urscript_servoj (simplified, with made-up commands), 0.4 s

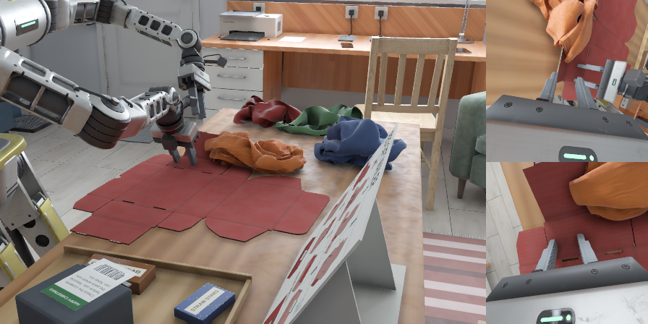R joints 57 -8 -87 71 50 -59 14, 399 210 19, 18 44 -88, 93 -38 0, 40. L joints 82 78 -100 97 119 -56 -11, 427 320 115, 16 -54 -83, -33 -82 47, 35. Torso joints 415. Base. Camera 579 -1168 534, -2 93 -35, 100 2 1
right: servoj([0.9906, -0.1441, -1.5179, 1.2438, 0.8734, -1.0321, 0.2372])
right: rq_move(163)
left: servoj([1.4323, 1.3570, -1.7435, 1.6995, 2.0768, -0.9705, -0.2002])
left: rq_move(174)
set_torso([0.415])
set_base([0.000, 0.000, 0.0000])

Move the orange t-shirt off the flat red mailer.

right: servoj([0.9847, -0.1484, -1.5225, 1.2252, 0.8766, -1.0267, 0.2286])
left: servoj([1.4319, 1.3551, -1.7433, 1.6956, 2.0790, -0.9718, -0.2023])
